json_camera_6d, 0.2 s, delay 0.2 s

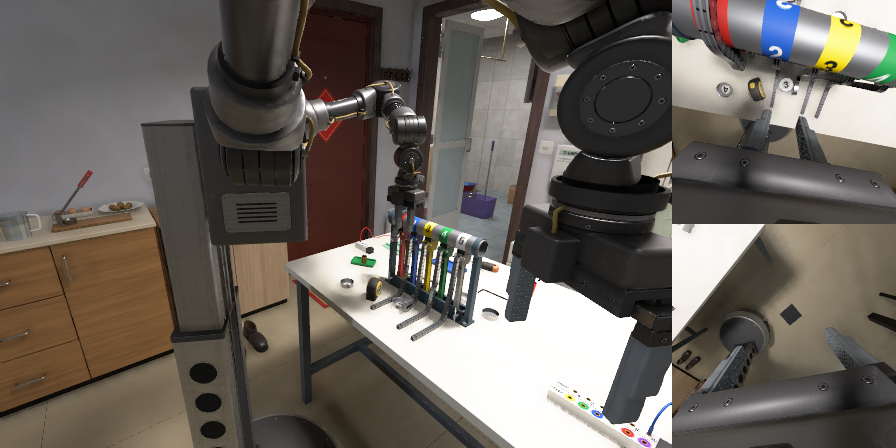R 201 112 294, 0 94 34, 12 33 -93, 110. L 209 8 1011, 1 94 34, 57 27 -77, 35. Base. Camera 623, 0 -94 -33
{"right": {"position": [0.201, 0.112, 0.294], "rotation": [0.992, -0.041, 0.116, 0.123, 0.333, -0.935], "gripper": 0.110}, "left": {"position": [0.209, 0.008, 1.011], "rotation": [0.819, -0.207, 0.535, 0.574, 0.274, -0.772], "gripper": 0.035}, "base": [0.000, 0.000, 0.000]}

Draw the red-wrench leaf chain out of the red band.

{"right": {"position": [0.201, 0.111, 0.294], "rotation": [0.992, -0.041, 0.116, 0.123, 0.333, -0.935], "gripper": 0.110}, "left": {"position": [0.229, -0.072, 1.062], "rotation": [0.807, -0.065, 0.586, 0.580, 0.272, -0.768], "gripper": 0.035}, "base": [0.000, 0.000, 0.000]}
